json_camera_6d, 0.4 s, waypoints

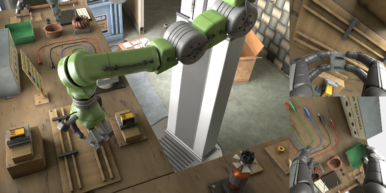R -418 -332 1124, -20 76 61, -98 -16 -12, 126, tips 18 -74 147, 18 74 147, -18 74 147, -18 -74 147. L -153 123 832, 0 74 68, -77 -43 47, 32, tips 18 25 130, 18 -23 130, -18 -23 130, -18 24 130. Base. Camera 695, 0 -73 -68
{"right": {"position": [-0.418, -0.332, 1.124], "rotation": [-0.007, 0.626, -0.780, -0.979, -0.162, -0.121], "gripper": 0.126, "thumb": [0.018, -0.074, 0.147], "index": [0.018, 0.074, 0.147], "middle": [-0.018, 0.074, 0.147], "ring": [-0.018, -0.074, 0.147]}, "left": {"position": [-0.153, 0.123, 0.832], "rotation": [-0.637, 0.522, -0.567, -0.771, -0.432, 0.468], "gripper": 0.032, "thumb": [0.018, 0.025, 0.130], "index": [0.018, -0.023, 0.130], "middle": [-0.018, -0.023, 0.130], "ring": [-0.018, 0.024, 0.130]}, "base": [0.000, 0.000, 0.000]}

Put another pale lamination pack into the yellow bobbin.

{"right": {"position": [-0.419, -0.331, 1.124], "rotation": [-0.001, 0.627, -0.779, -0.979, -0.159, -0.127], "gripper": 0.126, "thumb": [0.018, -0.074, 0.147], "index": [0.018, 0.074, 0.147], "middle": [-0.018, 0.074, 0.147], "ring": [-0.018, -0.074, 0.147]}, "left": {"position": [-0.154, 0.122, 0.834], "rotation": [-0.819, 0.383, -0.426, -0.573, -0.556, 0.602], "gripper": 0.017, "thumb": [0.018, 0.021, 0.128], "index": [0.018, -0.015, 0.127], "middle": [-0.018, -0.015, 0.127], "ring": [-0.018, 0.015, 0.126]}, "base": [0.000, 0.000, 0.000]}
